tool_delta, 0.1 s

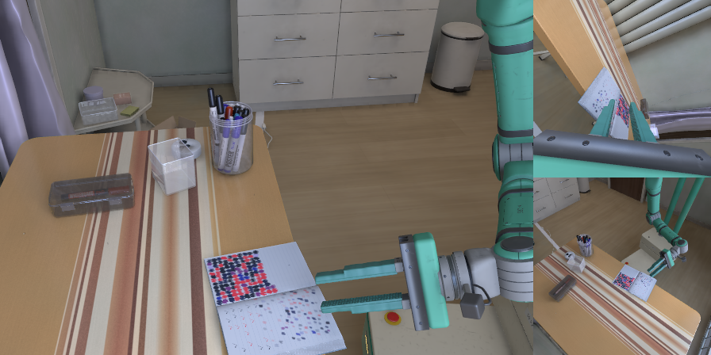R 96 578 522, -95 29 10, -21 -84 49, 34. Camera 648, 1 58 82, 100 -1 0

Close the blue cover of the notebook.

R491481466486512474496
